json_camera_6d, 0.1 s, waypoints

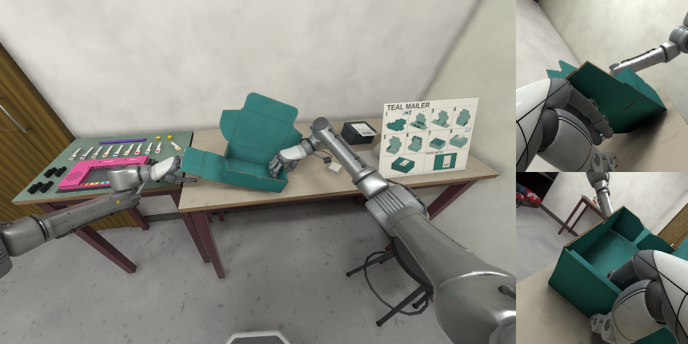R 86 16 778, -35 72 60, -90 -9 -42, 3, tips 18 46 133, 26 66 134, 7 64 133, -11 62 130. L -235 18 706, 72 31 62, -62 69 37, 18, tips 16 -34 135, 25 -67 135, 6 -68 135, -11 -68 131. Base. Camera 1424, 0 -73 -69
{"right": {"position": [0.086, 0.016, 0.778], "rotation": [0.246, 0.685, -0.686, -0.903, -0.094, -0.418], "gripper": 0.003, "thumb": [0.018, 0.046, 0.133], "index": [0.026, 0.066, 0.134], "middle": [0.007, 0.064, 0.133], "ring": [-0.011, 0.062, 0.130]}, "left": {"position": [-0.235, 0.018, 0.706], "rotation": [0.315, 0.651, -0.690, -0.623, 0.691, 0.367], "gripper": 0.018, "thumb": [0.016, -0.034, 0.135], "index": [0.025, -0.067, 0.135], "middle": [0.006, -0.068, 0.135], "ring": [-0.011, -0.068, 0.131]}, "base": [0.000, 0.000, 0.000]}

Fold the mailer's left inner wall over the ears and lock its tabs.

{"right": {"position": [0.084, 0.019, 0.780], "rotation": [0.249, 0.672, -0.697, -0.959, 0.071, -0.274], "gripper": 0.000, "thumb": [0.011, 0.075, 0.118], "index": [0.023, 0.048, 0.127], "middle": [0.007, 0.056, 0.130], "ring": [-0.011, 0.059, 0.129]}, "left": {"position": [-0.235, 0.019, 0.707], "rotation": [0.319, 0.650, -0.689, -0.623, 0.692, 0.365], "gripper": 0.017, "thumb": [0.016, -0.034, 0.135], "index": [0.025, -0.067, 0.135], "middle": [0.006, -0.068, 0.135], "ring": [-0.011, -0.068, 0.131]}, "base": [0.000, 0.000, 0.000]}
